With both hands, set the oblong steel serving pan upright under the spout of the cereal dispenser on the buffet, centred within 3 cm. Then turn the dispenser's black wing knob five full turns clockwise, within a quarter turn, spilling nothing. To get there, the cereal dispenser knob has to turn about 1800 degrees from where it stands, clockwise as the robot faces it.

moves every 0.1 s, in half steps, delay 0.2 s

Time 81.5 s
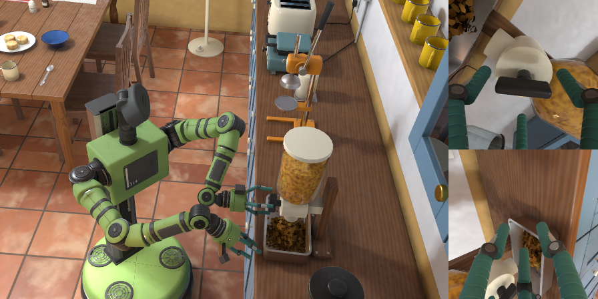C544 R542840485579560488441569458040e434835496 L560834532600501492508478597087e527800593

L500500500380500508500e502502500
L500500500380500510500e500498500
L500500500378500510500e500500500
L500500500378500510500e498498500
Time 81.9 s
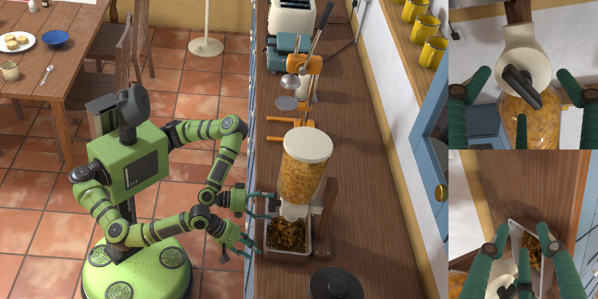C544 R542840485579560488441569458040e434835496 L560834532600500492507543590087e528801593

L498500500378500510500e498498500
L500500500380500510500e498496500
L500500500380500510500e498498500
L500500500378500510500e502502500
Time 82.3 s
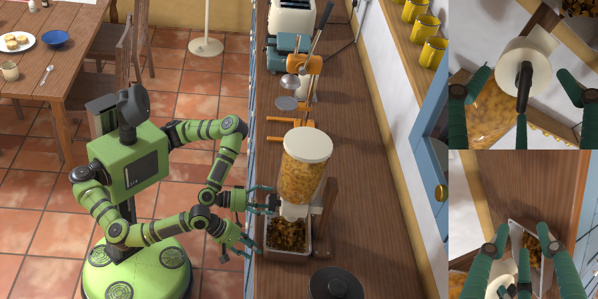C544 R542840485579560488441569458040e434835496 L561834532600500493502594534087e528801593

L500500500378500510500e502504500
L500500500378500510500e502502500
L500500500380500508500e500500500
L500500500378500508500e502502500
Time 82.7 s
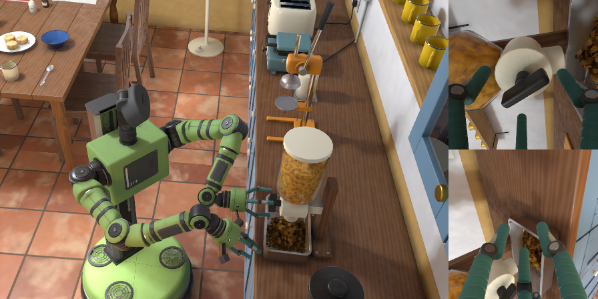C544 R542840485579560488441569458040e434835496 L560834532600500492496586450087e528801593

L500502502378500508500e500500500
L500502502378500510500e500498502
L500502504380500510500e498496502
L500502504386500509500
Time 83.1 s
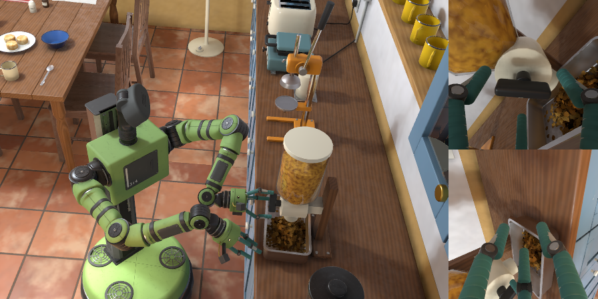C544 R542840485579560488441569458040e434835496 L560834532600500492493535407087e528801593

L502502504398500509500e517520508
L502502502429500506500
L502500502463500504500
hold
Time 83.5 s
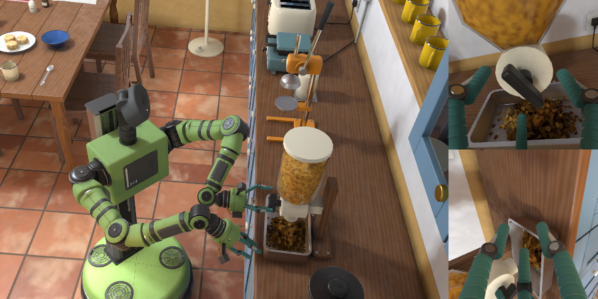C544 R542840485579560488441569458040e434835496 L560835533600500492493458409087e530804594

L500500500498500500460
L500500500500500500460
L500502500500500500460
L500500500502500500460
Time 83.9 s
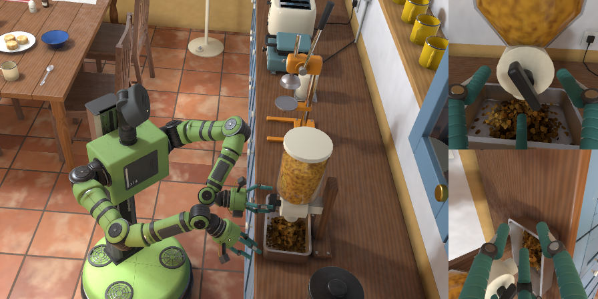C544 R542840485579560488441569458040e434835496 L560835533600500492493449414085e531804594

L500500500502500500460
L500500500500500500469
L500498498500500498500
L500498498523500497500
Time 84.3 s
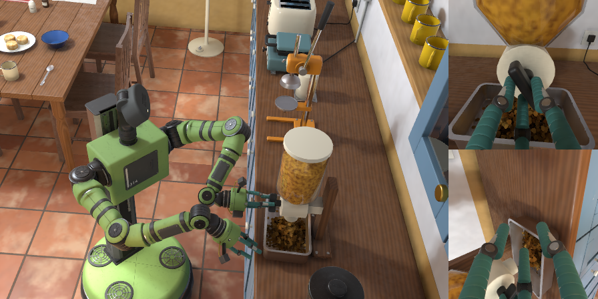C544 R542840485579560488441569458040e434835496 L561835533600500492494450414023e531804594

L500496500555500494500
L500494500587500492500
L500494498608500490500
L500494498618500489500e459454489
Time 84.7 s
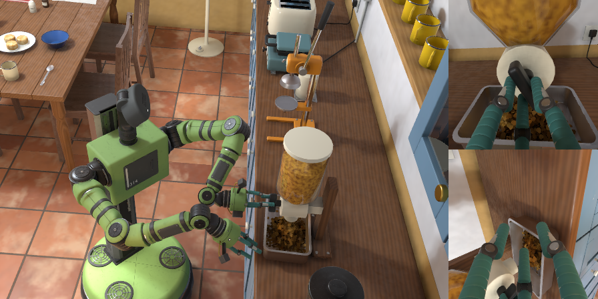C544 R542839485579560488441569458040e434835496 L561835533600500492493468405022e528801594

L498494496620500490500
L498494496622500490500
L499494494622500490500
L499496494622500490500
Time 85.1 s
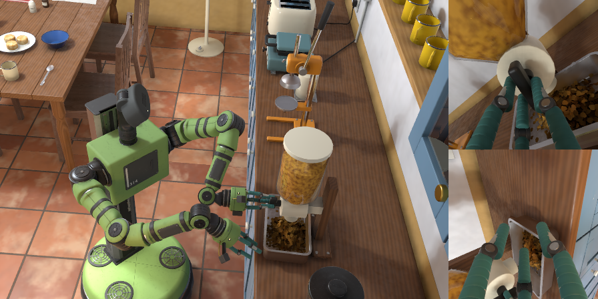C544 R542839485579560488441569458040e434835496 L561834533600500492493541409022e521794592

L499496494622500490500
L499496492622500490500e473484491
L499498492622500490500e489494495
L499498492620500490500e493498493
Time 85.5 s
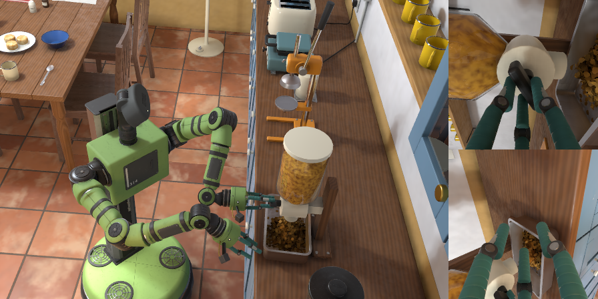C544 R542839485579560488441569458040e434835496 L561833533600500492497589455022e515790590

L499500492620500490500e497502494
L499502492622500490500e502506496
L499502494622500490500e500504496
L499502494622500490500e501504494
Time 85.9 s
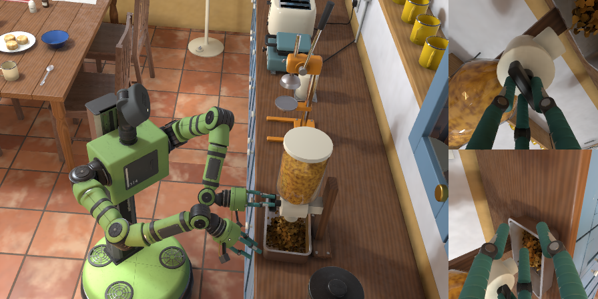C544 R542839485579560488441569458040e434835496 L561833532600500492502595530022e513788589

L499504494622500490500e497502494
L498504496622500490500e499504494
L498504496622500490500e504506496
L500504498622500490500e502504496
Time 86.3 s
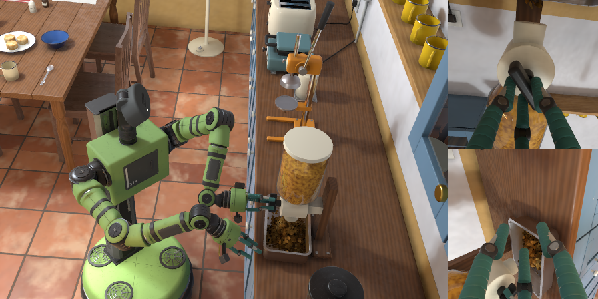C544 R542839485579560488441569458040e434835496 L560834531600500492507547588022e514789589

L500504500622500490500e500504496
L500504500622500490500e500502498
L500504502622500490500e496500498
L500504502622500490500e500502500
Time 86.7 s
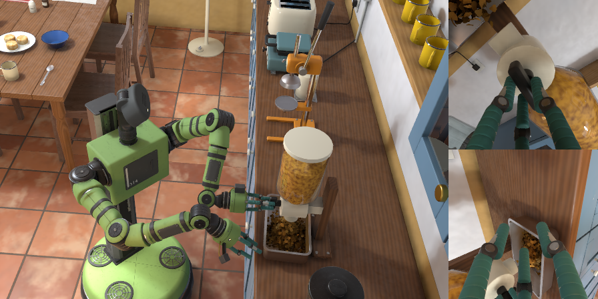C544 R542840485579560488441569458040e434835496 L560834531600500492508472596022e514790588

L500502502622500490500e496498500
L500502504614500491500e502500502
L500500502602500491500e498498500
L500500502571500494500
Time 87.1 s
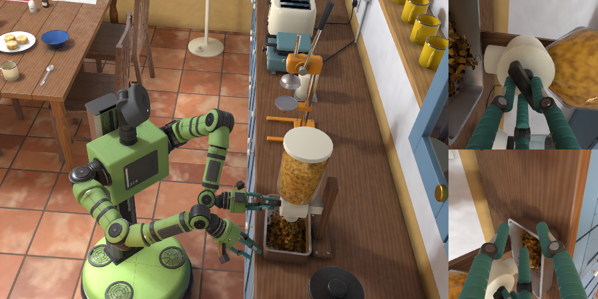C544 R542840485579560488441569458040e434835496 L560835531600500492503408540022e513790588

L500500500539500496500e502500500
hold
hold
hold
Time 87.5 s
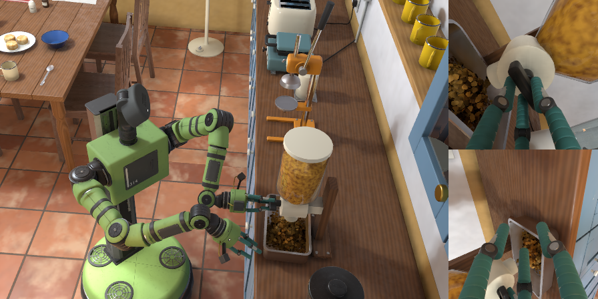C544 R542839485579560488441569458040e434835496 L561835532600500492500400500022e514790588

hold
hold
hold
hold
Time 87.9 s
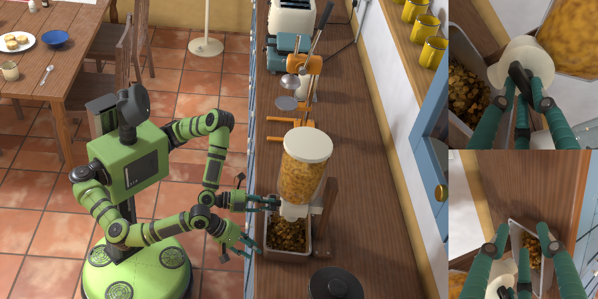C544 R542840485579560488441569458040e434835496 L561835532600500492500400500022e514790588

hold
L500498500500500500533
hold
L500500500
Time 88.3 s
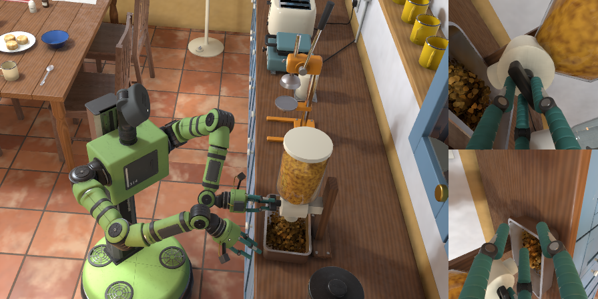C544 R542840485579560488441569458040e434835496 L561835532600500492500400500022e514790588

hold
L498502500
L484500502
L463498504
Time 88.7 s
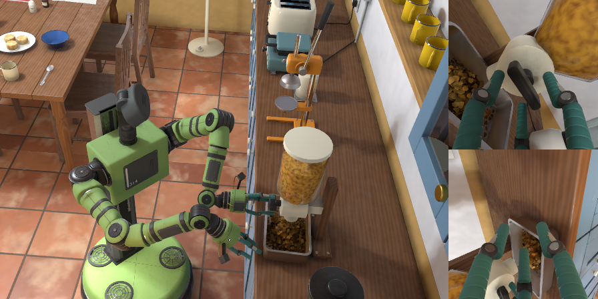C544 R542840485579560488441569458040e434835496 L560835532600500492500400500056e514790588

L437496505
L419496505
L409496508
L407496507
